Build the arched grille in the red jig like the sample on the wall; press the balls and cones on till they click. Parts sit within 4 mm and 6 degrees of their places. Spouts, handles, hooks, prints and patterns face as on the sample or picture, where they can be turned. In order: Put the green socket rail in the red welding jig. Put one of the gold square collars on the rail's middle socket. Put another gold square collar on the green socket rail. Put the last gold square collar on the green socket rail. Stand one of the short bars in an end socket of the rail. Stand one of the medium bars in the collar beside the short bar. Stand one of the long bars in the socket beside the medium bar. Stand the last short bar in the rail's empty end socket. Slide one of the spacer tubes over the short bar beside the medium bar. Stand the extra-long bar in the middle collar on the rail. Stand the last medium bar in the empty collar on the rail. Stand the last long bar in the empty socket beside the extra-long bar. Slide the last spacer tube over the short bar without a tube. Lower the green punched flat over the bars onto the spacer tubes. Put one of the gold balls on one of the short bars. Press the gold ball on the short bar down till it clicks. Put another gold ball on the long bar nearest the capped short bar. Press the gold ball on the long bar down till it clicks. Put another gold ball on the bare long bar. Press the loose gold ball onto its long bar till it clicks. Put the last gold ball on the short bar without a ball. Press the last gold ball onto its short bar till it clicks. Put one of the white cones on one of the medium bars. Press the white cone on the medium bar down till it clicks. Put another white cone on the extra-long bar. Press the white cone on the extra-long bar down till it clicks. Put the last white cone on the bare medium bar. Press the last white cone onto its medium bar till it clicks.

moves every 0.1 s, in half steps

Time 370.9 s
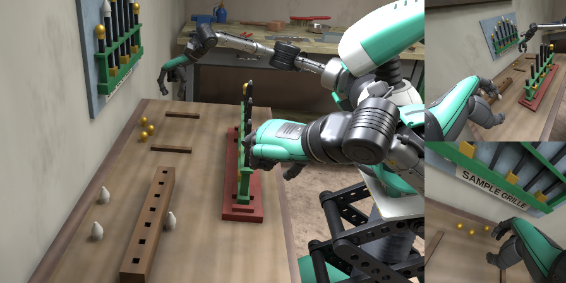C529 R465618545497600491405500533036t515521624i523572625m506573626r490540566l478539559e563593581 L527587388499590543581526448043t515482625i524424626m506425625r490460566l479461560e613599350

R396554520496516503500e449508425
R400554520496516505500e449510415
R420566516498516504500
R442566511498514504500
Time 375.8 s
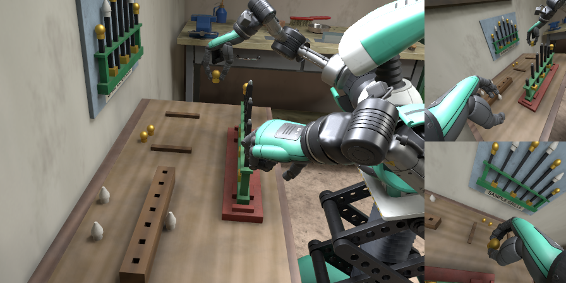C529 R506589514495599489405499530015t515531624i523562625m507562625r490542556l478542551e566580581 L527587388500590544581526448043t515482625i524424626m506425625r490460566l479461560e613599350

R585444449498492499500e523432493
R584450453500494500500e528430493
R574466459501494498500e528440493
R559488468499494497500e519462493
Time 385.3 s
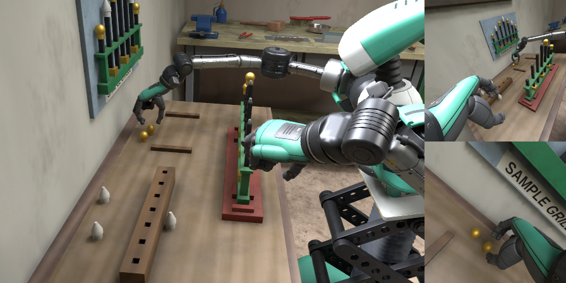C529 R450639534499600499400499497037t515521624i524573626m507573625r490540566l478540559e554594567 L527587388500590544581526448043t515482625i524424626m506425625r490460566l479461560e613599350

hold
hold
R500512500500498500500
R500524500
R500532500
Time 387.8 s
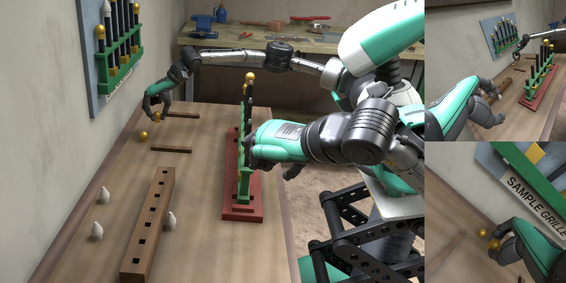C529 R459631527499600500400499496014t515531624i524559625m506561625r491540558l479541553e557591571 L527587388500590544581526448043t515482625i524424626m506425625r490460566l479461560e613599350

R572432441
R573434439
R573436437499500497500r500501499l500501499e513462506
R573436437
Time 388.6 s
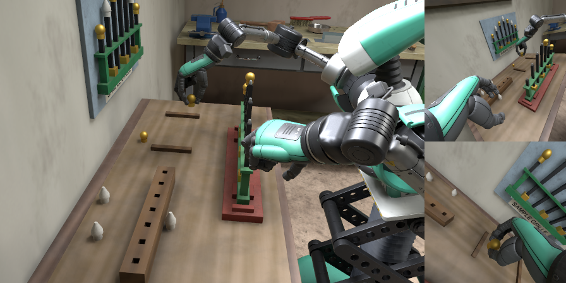C529 R488605502500600500400500496014t515531624i524559625m506561625r490543556l478542551e561577573 L527587388500590544581526448043t515482625i524424626m506425625r490460566l479461560e613599350

R574436435
R573434437
R575438438
R573436439
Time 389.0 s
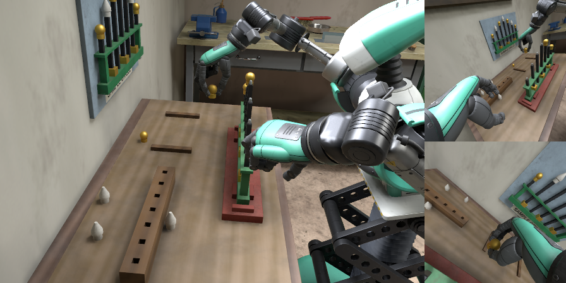C529 R503592489500600500400500496014t515531624i524559625m506561625r490543556l478542551e561569567 L527587388500590544581526448043t515482625i524424626m506425625r490460566l479461560e613598350

R573438437e505456460
R575442438e508452455
R575448438e508458455
R570456440e506464454
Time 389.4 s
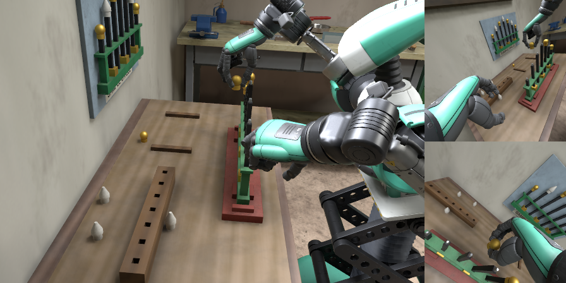C529 R518581476500600500400500496014t515531624i524559625m506561625r490543556l478542551e563560559 L527587388500590544581526448043t515482625i524424626m506425625r490460566l479461560e613599350

R558478452e504474462
R543498465
R522514481
R510522493
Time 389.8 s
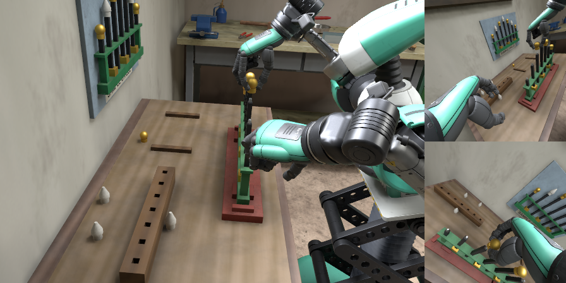C529 R526581470500600500400500496014t515531624i524559625m506561625r490543556l478542551e563556553 L527587388500590544581526448043t515482625i524424626m506425625r490460566l479461560e613599350

R500518500
hold
hold
hold
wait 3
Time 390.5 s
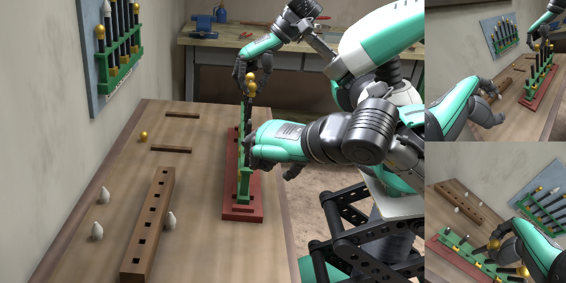C529 R525583470500600500400500496014t515531624i524559625m506561625r490543556l478542551e562557553 L527587388500590544581526448043t515482625i524424626m506425625r490460566l479461560e613599350

R502504501
R500508500
R499510502499500502500
R499510502
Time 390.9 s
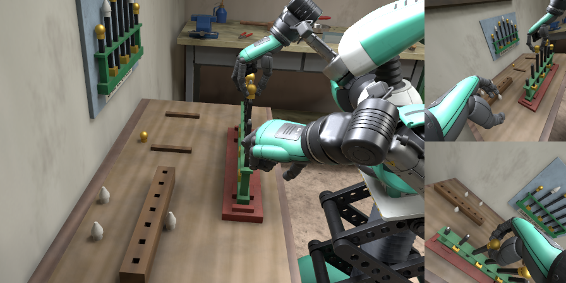C529 R525585470499600500400499496014t515531624i524559625m506561625r490543556l478542551e562558554 L527587388500590544581526448043t515482625i524424626m506425625r490460566l479461560e613599350

R502510501
R502508501
R500504500
hold
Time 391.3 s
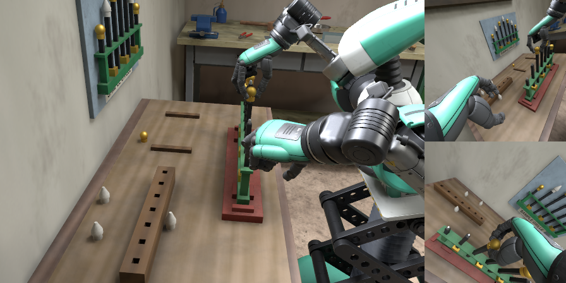C529 R525586470499600499400499496014t515531624i524559625m506561625r490543556l478542551e562559555 L527587388500590544581526448043t515482625i524424626m506425625r490460566l479461560e613599350

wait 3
R502502501
R502504501t502509498i499495499m500496499
R502504501t501503500i500498500m500499500
R500502500t500499500i500501500m500501500
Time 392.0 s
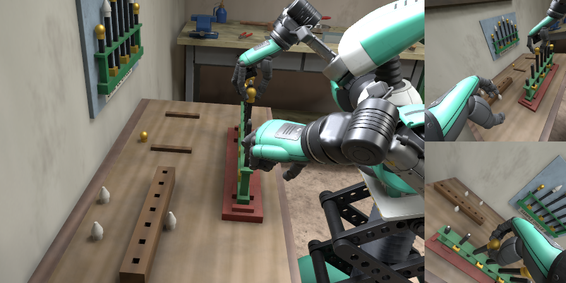C529 R525587470499600499400499496015t515530624i524560626m507561625r490543556l478542551e562559555 L527587388500590544581526448043t515482625i524424626m506425625r490460566l479461560e613599350

Rt500499500m500501500
R500502500t500499500i500502500m500502500
R502502501t500498500i500503500m500503500
R504498502t500495500i500508500m500506500r500499501l500499501
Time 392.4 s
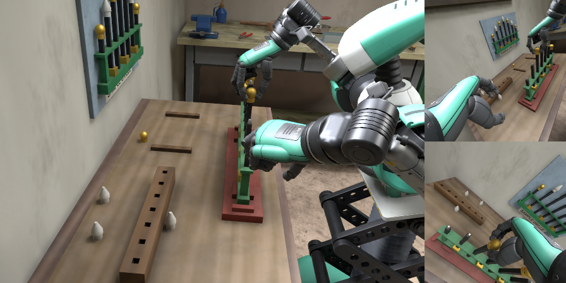C529 R525587470499600500400499496019t515529625i524562626m506563625r490543556l478542551e562559555 L527587388500590544581526448043t515482625i524424626m506425625r490460566l479461560e613599350

R504484502i500508500m500506500r500499502l500500503
R502468501r500498506l500499504
R503466499r500499504l501498506
R503470499t500505500i500496500m500497500r500499508l501497506
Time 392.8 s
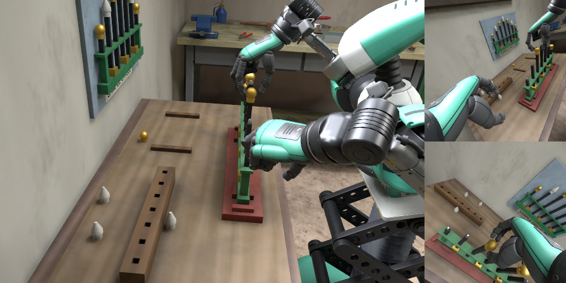C529 R526583470499600499400499496030t515524625i524569626m507569625r490541561l478541555e562558554 L527587388500590544581526448043t515482625i524424626m506425625r490460566l479461560e613599350

R500480500t500511500i500490500m500491500
R500488500t500512500i500488500m500488500
R500496500t501505499i499497499m500498499r500500501
Rt500501500i500497500m500499500
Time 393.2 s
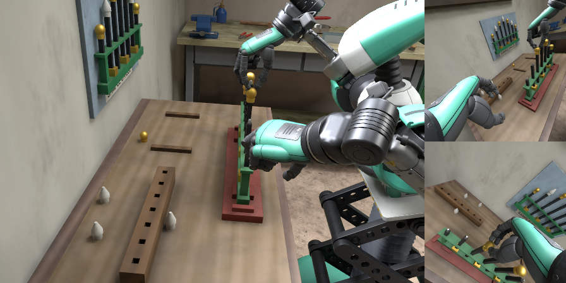C529 R526580470499600499400499496009t515535624i524559626m507559625r490541566l479539560e563557553 L527587388500590544581526448043t515482625i524424626m506425625r490460566l479461560e613599350

Rt500500499i500498500m500499500
Rt500505499i500495499m500495500r500500499l500500499
Rt500501500i500498499m500499500r500499500l501500500
Ri500498500m499500500
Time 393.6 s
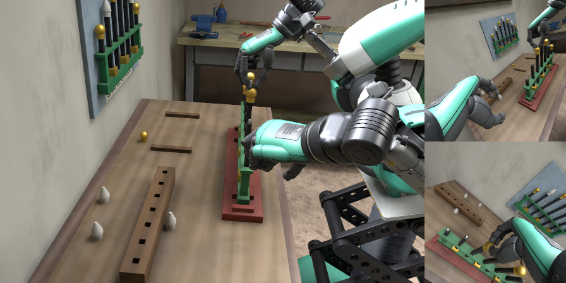C529 R526580470499600500400499496005t515537624i524556625m507558625r490540566l479539559e563557553 L527587388500590544581526448043t515482625i524424626m506425625r490460566l479461560e613599350

Rt500503499i499498500m500499499r500500499l500500499
Rt500499500i500501500m500499500r500501500l500501500
Rt500505499i499499499m500497499r500501499l500500499
Rt500498500i500501500m500501500r500500501l500500501
R499502502t501505498i500497499m500499499r500500499l500500499
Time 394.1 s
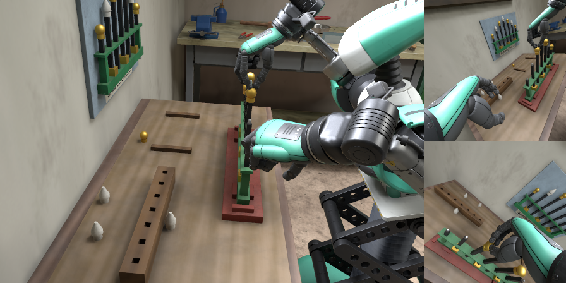C529 R526580470499600500400499496003t515538623i523556625m506557624r490540566l479539559e563557553 L527587388500590544581526448043t515482625i524424626m506425625r490460566l479461560e613599350

R499510502t501509497i499495499m500496499r500500497l500500498
R502520501t502515494i499492497m499493497l501500497
R502528501t501514495i499493498r500500497l501501497e499504506
R499538502t501508498i499496499m500497499r500500497
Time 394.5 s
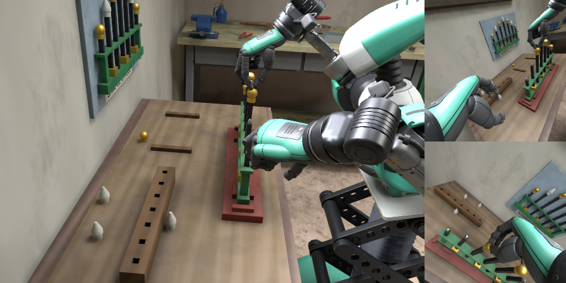C529 R526581470498600499400498496000t515542622i524554625m505554622r490540562l479540556e563557554 L528586388499590544581526448043t515482625i524424626m506425625r490460566l479461560e613599350

R496540503t500502500i499498500m500500501l500500498
Ri499498499m501502502r499501498l500501498
R496538500t500499500l500500499
hold
R496538500504500495500t500498501
Rt500499501r500500501l500500501
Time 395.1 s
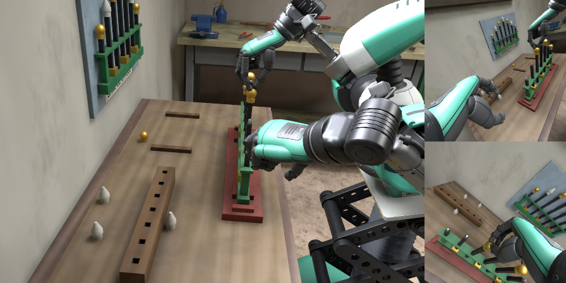C529 R526581471498600498400498497000t515543621i524556625m506553621r490541560l479540554e563557555 L528587388499590544581526448043t515482625i524424626m506425625r490460566l479461560e613599350

hold
hold
Rr500500501
R496540500l501500501
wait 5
R496520500t500498502i499497499m500504503
R496498500t500492502i499502499m500508503r500500502l500500501
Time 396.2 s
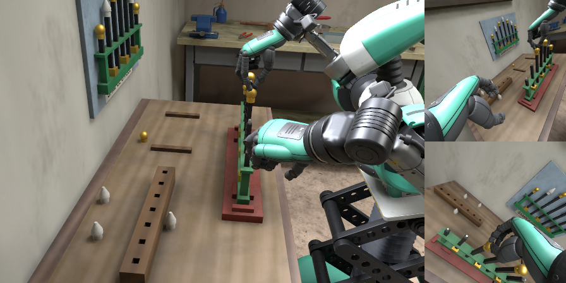C529 R526581471498600499400498497000t516543621i524556625m506553622r490541561l479540556e563557554 L528587388499590544581526448043t515482625i524424626m506425625r490460566l479461560e613599350

R496482500t500486503i500508500m500512504r500499503l500500502
R495470502t499486502i501509500m500513503r500499503
R482474514i500508501m500507501r500500502l500500502
R461490528t500497500i500502500m500501500r500500502
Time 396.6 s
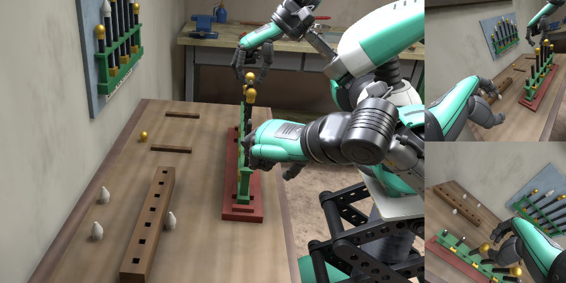C529 R524577471500600500400500496021t515529624i524565625m506565625r490540565l478540558e563556553 L527586388499590544581526448043t515482625i524424626m506425625r490460566l479461560e613599350

R433518544t500494500i499505500m500505500e495520529
R416540553t500493500i500507500m500507500l500499501e492530536
R409554557t500493500e489540539
R412558556e488542534
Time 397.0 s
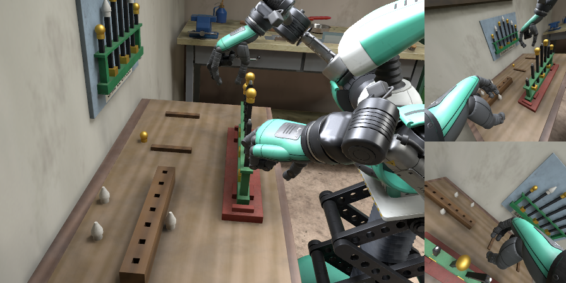C529 R509583481500600500400500496034t515522624i524571625m506572625r490540566l478539559e562562560 L527587388500590544581526448043t515482625i524424626m506425625r490460566l479461560e613599350

R415562555l501500500e488544530
R415564555e488544525
R413564554e490542522
R415566555e492538518
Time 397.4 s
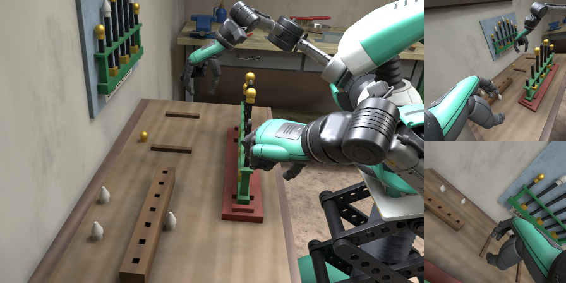C529 R491595493500600500400500496037t515521624i524573625m506573625r490540566l479539559e560570565 L527587388499590544581526448043t515482625i524424626m506425625r490460566l479461560e613599350

R415566555
R416564553
R416564553
R416566553
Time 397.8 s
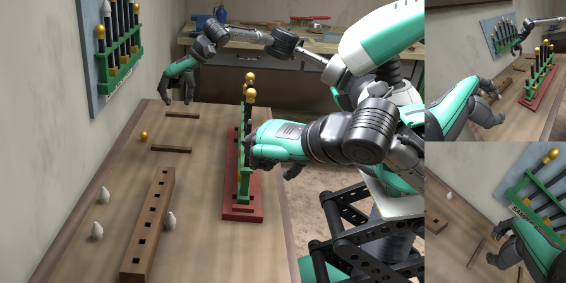C529 R474608504500600499400500496037t515521624i524573625m506573625r490540566l479539559e557578566 L527587388500590544581526448043t515482625i524424626m506425625r490460566l479461560e613599350

R415566555
R416566553e483532479
R418566552
R423568548
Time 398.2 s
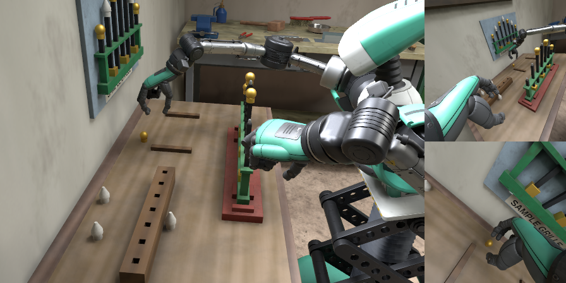C529 R457622515500600499400500496037t515521624i524573625m506573625r490540566l479539559e553586562 L527587388500590543581526448043t515482625i524424626m506425625r490460566l479461560e613599350

R438576538
R455576525
R476560513
R492540503
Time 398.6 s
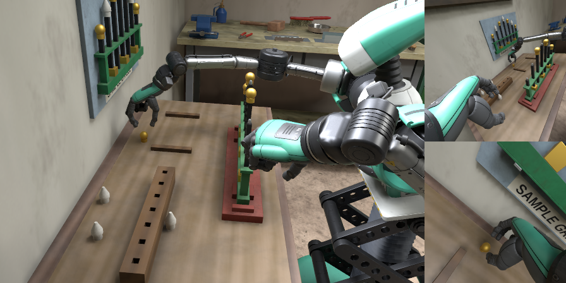C529 R447637522500600499400500496037t515521624i524573625m506573625r490540566l479539559e550594556 L527587388500590543581526448043t515482625i524424626m506425625r490460566l479461560e613599350

R501518498
hold
hold
hold
hold
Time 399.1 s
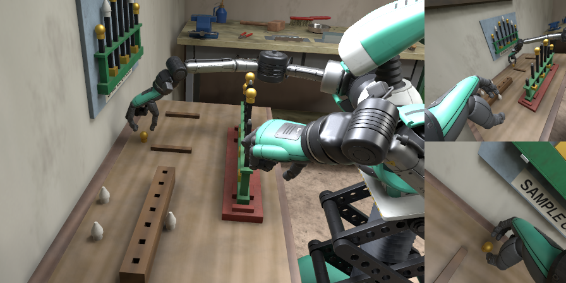C529 R447639522500600499400500496037t515521624i524573625m506573625r490540566l479539559e550595557 L527587388500590544581526448043t515482625i524424626m506425625r490460566l479461560e613599350

R500510500
R500522500
R500532500499500497500
R498534499t500502500i500497500m500498500
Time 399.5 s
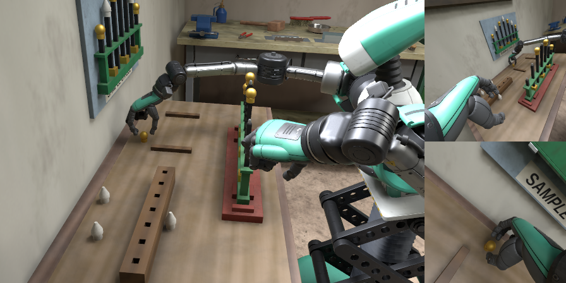C529 R447644522501600499400501496037t515521624i524573625m506573625r490540566l479539559e550597556 L527587388500590544581526448043t515482625i524424626m506425625r490460566l479461560e613599350

R500528500500500500500t500505500i500495500m500495500
R500518500i500495500
R502510501t500504500i500495500m500495500
Rt500503500i500495500m500495500
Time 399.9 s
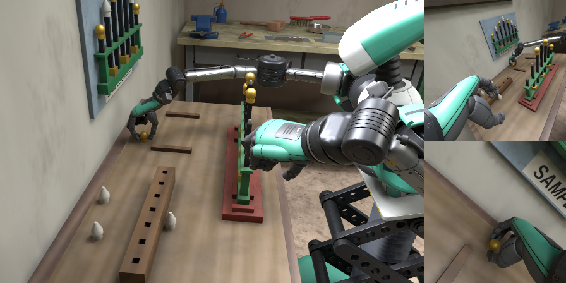C529 R447647522500600499400500497026t515526624i524566625m506567625r490540566l479539559e550599556 L527587388500590544581526448043t515482625i524424626m506425625r490460566l479461560e613599350

Rt500503500i500495500m500495500
Rt500503500i500495500m500495500
Rt500504500i500495500m500495500
Rt500501500i500494500m500498500
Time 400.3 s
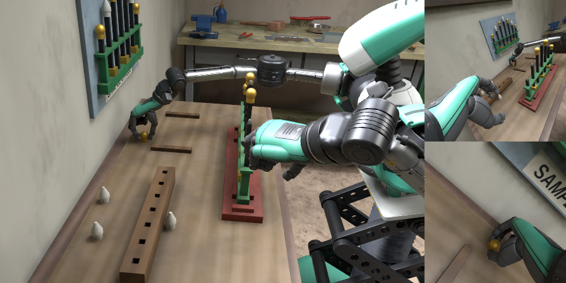C529 R447647522500600499400500497018t515528624i524561626m506562626r490540566l479539559e550599556 L527587388500590544581526448043t515482625i524424626m506425625r490460566l479461560e613599350

Rt500499500i500494500m500501500
Rt500504499i499498499m500498499
Rt501512497i499497498m500495498r500500498l500500498
Rt501514497m500494498r500500497
